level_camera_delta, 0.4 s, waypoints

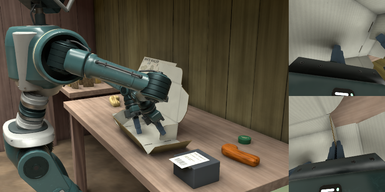R 73 491 1272, 45 87 20, 40 0 -92, 3. L -32 528 1375, 25 90 -36, 33 -43 -84, 0. Base. Camera 543, 0 25 97, 100 1 0

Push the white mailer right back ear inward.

R492518497502499497502 L499508500501500501500 B500500500
